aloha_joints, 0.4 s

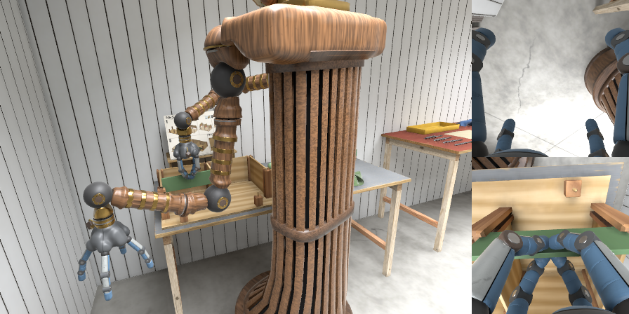R joints -11 86 -108 96 83 -73 87, 433 269 218, 1 0 -100, 93 36 1, 8, tips 0 -14 176, 12 -3 176, -2 14 177, -13 3 177. L joints 84 6 -4 108 1 -114 73, 160 721 78, 0 0 -100, 89 -45 0, 195, tips 0 110 179, 110 0 179, 0 -110 179, -110 0 179. Torso joints 456. Base. Camera -696 828 683, 76 -58 -30, -62 -78 -7
[1.468, 0.107, -0.062, 1.882, 0.009, -1.985, 1.269, 1.00, 0.000, 0.110, 0.179, 0.110, 0.000, 0.179, 0.000, -0.110, 0.179, -0.110, 0.000, 0.179, -0.187, 1.494, -1.877, 1.674, 1.442, -1.283, 1.522, 0.04, 0.000, -0.014, 0.176, 0.012, -0.003, 0.176, -0.002, 0.014, 0.177, -0.013, 0.003, 0.177, 0.456, 0.000, 0.000, 0.000]

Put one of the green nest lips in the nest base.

[1.468, 0.107, -0.062, 1.882, 0.009, -1.985, 1.269, 1.00, 0.000, 0.110, 0.179, 0.110, 0.000, 0.179, 0.000, -0.110, 0.179, -0.110, 0.000, 0.179, -0.190, 1.479, -1.885, 1.666, 1.427, -1.276, 1.521, 0.00, -0.008, 0.014, 0.155, -0.019, 0.020, 0.150, 0.018, -0.025, 0.142, 0.026, -0.018, 0.142, 0.456, 0.000, 0.000, 0.000]
